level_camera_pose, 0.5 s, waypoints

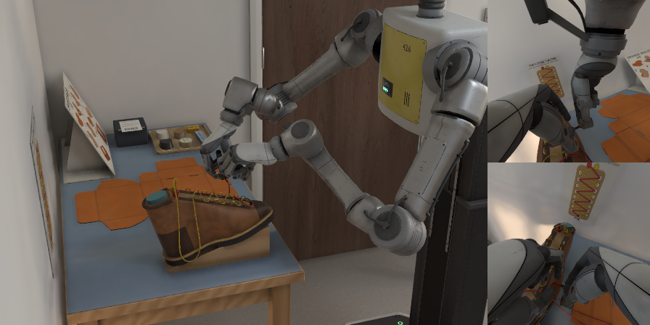R -63 736 1522, 26 93 -25, -95 19 -26, 0, tips 18 44 124, 19 57 125, 7 48 70, -11 45 62. L -49 721 1498, -48 85 24, 87 42 25, 5, tips 17 -36 122, 18 -66 124, 7 -47 80, -11 -43 71. Base. Camera 935, -1 41 91, 100 2 0
R484684630526593475405519474000t500500500i500500500m500500500r500500500 L488680624452585524587542525005t500500500i500500500m500500500r500500500 B500500500

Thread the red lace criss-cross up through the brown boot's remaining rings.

Rt502507497i501494497 L486685626451583527587542527005i500500499
